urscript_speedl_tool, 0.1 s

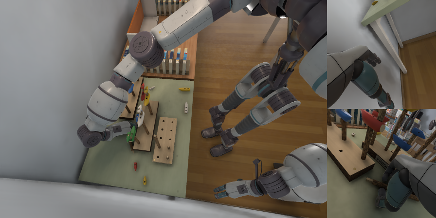R -275 868 315, 0 99 17, 95 -5 30, 14, tips 24 34 133, 26 83 135, 8 54 93. L 274 975 19, 0 100 0, 96 0 27, 119, tips 21 14 152, 30 -130 154, 6 -130 154. Base. Camera 1627, -7 89 46, 100 8 0

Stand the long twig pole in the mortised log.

speedl(in_tool([0.000, 0.000, 0.000, 0.00, 0.00, 0.00]), a=5) # right
rq_move(223) # right
set_thumb([-0.005, 0.014, 0.001]) # right
set_index([0.005, -0.012, 0.001]) # right
set_middle([0.000, 0.000, 0.000]) # right
speedl(in_tool([0.000, 0.000, 0.000, 0.00, 0.00, 0.00]), a=5) # left
rq_move(0) # left
set_thumb([0.000, 0.000, 0.000]) # left
set_index([0.000, 0.000, 0.000]) # left
set_middle([0.000, 0.000, 0.000]) # left
set_base([0.000, 0.000, 0.00])
